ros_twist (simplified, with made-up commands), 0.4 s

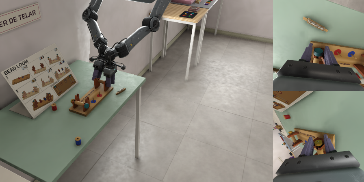R 599 -54 57, 66 1 -75, -75 -2 -66, 36. L 600 63 59, 8 1 -100, 100 2 8, 41. Base. Camera 1778 797 952, -75 -35 -57, -43 90 1

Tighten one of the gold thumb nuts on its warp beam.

right_twist: {linear: {x: -0.002, y: -0.002, z: 0.002}, angular: {x: 0.00, y: -0.10, z: 0.00}}
right_gripper: {position: 0.023}
left_twist: {linear: {x: -0.005, y: -0.004, z: 0.000}, angular: {x: -0.02, y: 0.15, z: 0.00}}
left_gripper: {position: 0.028}
cmd_vel: {linear: {x: 0.000, y: 0.000}, angular: {z: 0.000}}
